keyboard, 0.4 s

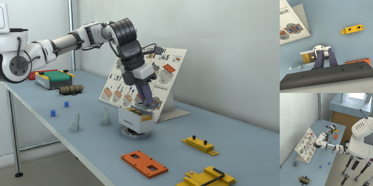R 24 217 797, 32 92 21, 58 -1 -82, 16. Base. Camera 1141, 0 24 97, 100 0 0

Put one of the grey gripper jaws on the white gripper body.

> a9 f9 s3 i1 x16
